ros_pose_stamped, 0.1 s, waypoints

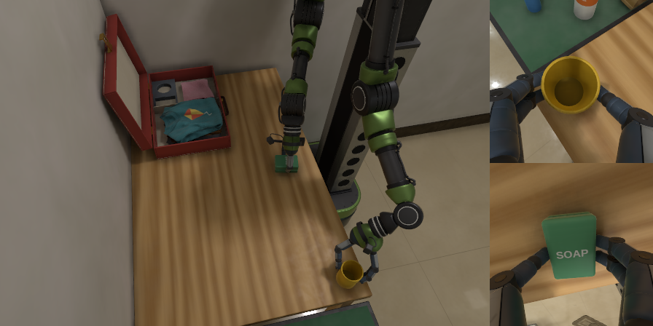R 269 246 36, 0 -1 -100, -22 -98 0, 54, tips 0 -35 145, 12 36 147, -12 36 146. L 207 687 60, 41 49 -77, 76 -65 0, 55, tips 0 35 145, 12 -37 146, -12 -36 146. Base. Camera 591 953 1050, -13 -58 -80, -98 21 1
right_pose: {position: {x: 0.2692, y: 0.2460, z: 0.0363}, orientation: {x: 0.994, y: -0.111, z: 0.000, w: 0.003}}
right_gripper: {position: 0.0540}
right_thumb: {thumb_x: 0.0000, thumb_y: -0.0347, thumb_z: 0.1448}
right_index: {index_x: 0.0115, index_y: 0.0363, index_z: 0.1465}
right_middle: {middle_x: -0.0115, middle_y: 0.0365, middle_z: 0.1463}
left_pose: {position: {x: 0.2068, y: 0.6872, z: 0.0598}, orientation: {x: -0.853, y: -0.396, z: -0.308, w: 0.143}}
left_gripper: {position: 0.0548}
left_thumb: {thumb_x: 0.0000, thumb_y: 0.0351, thumb_z: 0.1447}
left_index: {index_x: 0.0115, index_y: -0.0374, index_z: 0.1464}
left_middle: {middle_x: -0.0115, middle_y: -0.0362, middle_z: 0.1461}
base: {forward: 0.0000, left: 0.0000, turn_left: 0.000}

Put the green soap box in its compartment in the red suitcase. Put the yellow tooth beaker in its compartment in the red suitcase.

right_pose: {position: {x: 0.2703, y: 0.2447, z: 0.0643}, orientation: {x: 0.994, y: -0.107, z: 0.002, w: 0.001}}
right_gripper: {position: 0.0391}
right_thumb: {thumb_x: 0.0000, thumb_y: -0.0205, thumb_z: 0.1418}
right_index: {index_x: 0.0115, index_y: 0.0224, index_z: 0.1445}
right_middle: {middle_x: -0.0115, middle_y: 0.0236, middle_z: 0.1443}
left_pose: {position: {x: 0.2080, y: 0.6862, z: 0.0888}, orientation: {x: -0.853, y: -0.396, z: -0.308, w: 0.143}}
left_gripper: {position: 0.0407}
left_thumb: {thumb_x: 0.0000, thumb_y: 0.0208, thumb_z: 0.1420}
left_index: {index_x: 0.0115, index_y: -0.0235, index_z: 0.1444}
left_middle: {middle_x: -0.0115, middle_y: -0.0243, middle_z: 0.1442}
base: {forward: 0.0000, left: -0.0002, turn_left: 0.000}
